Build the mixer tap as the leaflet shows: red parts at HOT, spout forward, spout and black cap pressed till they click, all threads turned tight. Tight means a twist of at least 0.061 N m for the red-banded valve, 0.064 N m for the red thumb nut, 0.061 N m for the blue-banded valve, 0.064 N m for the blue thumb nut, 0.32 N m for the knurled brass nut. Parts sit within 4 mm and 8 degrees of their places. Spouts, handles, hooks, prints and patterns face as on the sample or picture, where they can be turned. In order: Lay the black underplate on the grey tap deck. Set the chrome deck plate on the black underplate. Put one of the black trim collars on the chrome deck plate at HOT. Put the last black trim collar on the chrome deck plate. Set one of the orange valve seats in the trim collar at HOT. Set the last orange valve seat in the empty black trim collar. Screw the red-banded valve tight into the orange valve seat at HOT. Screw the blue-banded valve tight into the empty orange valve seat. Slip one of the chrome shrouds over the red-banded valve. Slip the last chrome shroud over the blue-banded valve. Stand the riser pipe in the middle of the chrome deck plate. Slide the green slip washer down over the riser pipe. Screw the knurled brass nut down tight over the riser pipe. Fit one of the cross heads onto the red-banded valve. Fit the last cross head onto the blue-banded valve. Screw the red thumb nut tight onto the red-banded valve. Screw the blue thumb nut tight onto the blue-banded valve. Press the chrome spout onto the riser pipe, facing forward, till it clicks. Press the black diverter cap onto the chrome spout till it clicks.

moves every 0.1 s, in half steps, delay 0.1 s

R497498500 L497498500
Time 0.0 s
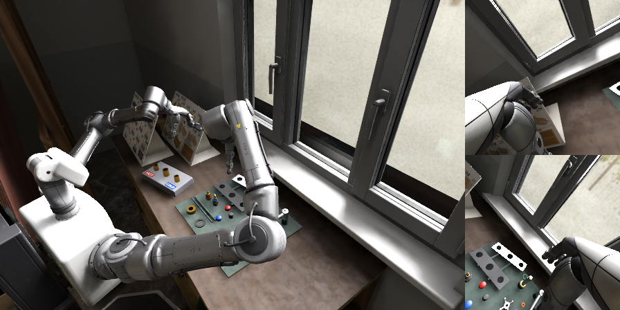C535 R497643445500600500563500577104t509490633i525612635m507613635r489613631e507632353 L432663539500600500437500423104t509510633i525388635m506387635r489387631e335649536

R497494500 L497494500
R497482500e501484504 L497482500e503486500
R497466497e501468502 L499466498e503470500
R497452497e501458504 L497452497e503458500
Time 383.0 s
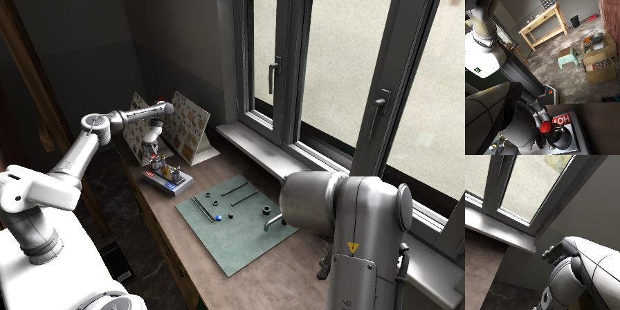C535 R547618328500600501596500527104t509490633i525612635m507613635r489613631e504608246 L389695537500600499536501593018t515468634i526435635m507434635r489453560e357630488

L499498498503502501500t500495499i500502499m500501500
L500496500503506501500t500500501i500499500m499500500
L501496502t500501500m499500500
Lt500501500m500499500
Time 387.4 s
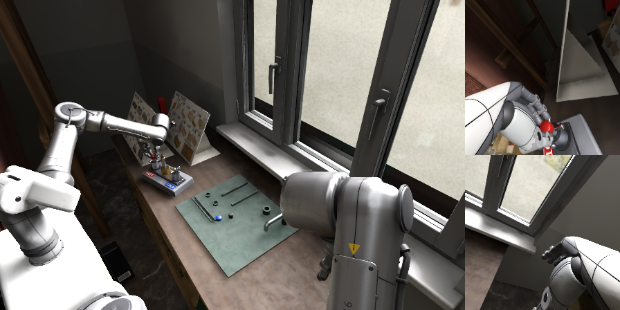C535 R548618328500600501596500527104t509490633i525612635m507613635r489613631e504608247 L389695537499600500587501451020t515469635i526433636m507432635r489456571e338614483

L499500498499584498500t501495499i500501500m500501500e429496479
L498498496501598497500t501490498i499502499m500503499r500500498
L498498496501602497500t502486496i499504498m500505498r500500497
L497500499499602498500t501487496r500500497
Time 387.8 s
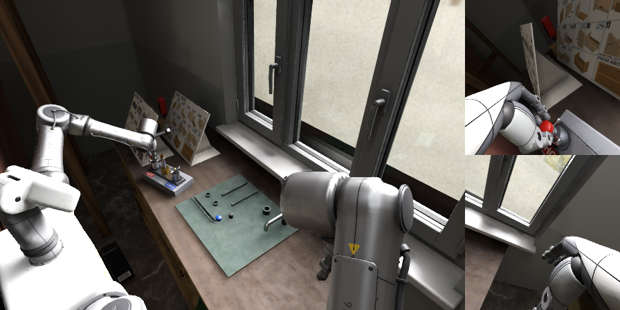C535 R547618328500600501596500527104t509490633i525612635m507613635r489613631e504608247 L389695537499600500527500404018t516466634i526433635m507432636r489456569e321615477

L497500499499600498500t501487496i499507498m499507497r500500497
L497498499501600497500t501487497r500500497
L497498499501600497500t501487497r500500497e451496469
L497498499501590497500t501487497i499506498m500506498r500500497
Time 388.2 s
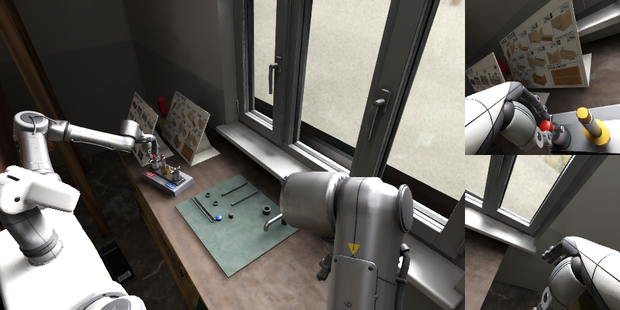C535 R547617328500600501596500527104t509490633i525612635m507613635r489613631e504608247 L389695537498600500462499407017t516466634i526433635m506433635r489456566e307615470

L497498499498580496500t501487496r500499497
L497498499499574498500t501487496r500499497
L498498501499568498500t501488497r500499497
L498498501499564498500t501488497r500499498
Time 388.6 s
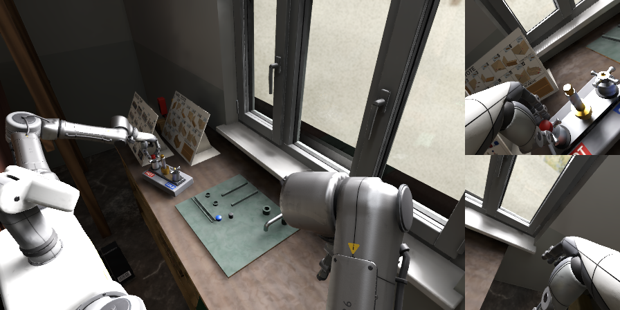C535 R548618328500600501596500527104t509490633i525612635m507613635r489613631e504608247 L388695537499600500415499447017t516466634i526433635m506432635r489455561e306614468

L497498499500566500500t501488497
L499498498500574500500t501488496r500498499e534516528
L499498498498580501500t500488496
L499498498497588499500t500488496
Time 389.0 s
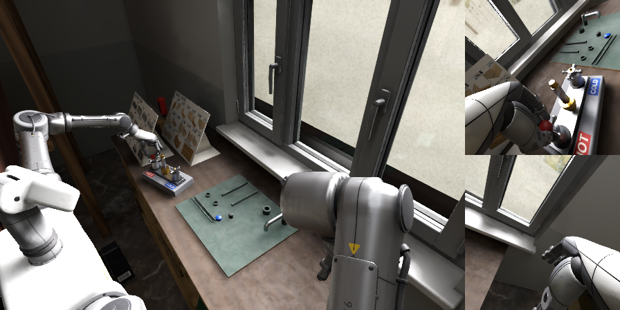C535 R548618328500600501596500527104t509490633i525612635m507613635r489613631e504608247 L388695537499600501400499493017t516466634i526433635m506432635r489453560e312617473

L501498497497594499500t500488497
L501498497498600501500t500488497
L501498497498602501500t500488497e606540547
L501498497498602501500t500487497
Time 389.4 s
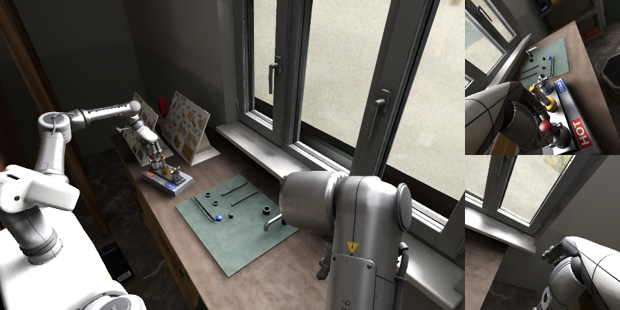C535 R547618328500600501596500527104t509490633i525612635m507613635r489613631e504608247 L388695537501600501421500562017t516467634i526433635m506433635r489453560e329624483

L501498497499602503500t500487497e617534533
L498498496500600504500t500487497
L498498496500602504500t500487496e606516514
L500498496500602504500t500487496
